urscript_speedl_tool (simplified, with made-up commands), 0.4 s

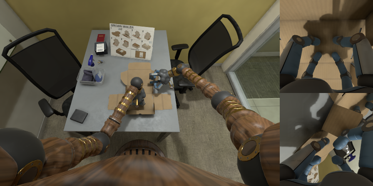R 100 942 603, -76 64 -1, -64 -76 0, 15, tips 0 0 179, 35 0 132, 0 34 132, -34 0 132. L -22 984 443, 0 100 0, -71 0 -70, 54, tips 0 38 179, 34 -3 178, 0 -35 179, -37 1 179. Base. Head 1 62. Camera 1005, 0 89 47, 100 0 0

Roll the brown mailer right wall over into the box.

right: speedl(in_tool([0.076, 0.007, -0.009, -0.02, -0.11, 0.21]), a=5)
right: rq_move(235)
right: set_thumb([0.000, 0.000, 0.000])
right: set_index([0.000, 0.000, 0.000])
right: set_middle([0.000, 0.000, 0.000])
right: set_ring([0.000, 0.000, 0.000])
left: speedl(in_tool([-0.001, -0.001, 0.001, 0.00, 0.00, 0.00]), a=5)
left: rq_move(177)
left: set_thumb([0.000, -0.007, 0.001])
left: set_index([0.024, 0.023, 0.003])
left: set_middle([0.003, -0.017, 0.002])
left: set_ring([-0.005, -0.005, 0.000])
set_base([0.000, 0.000, 0.000])
set_head([0.00, 0.00])
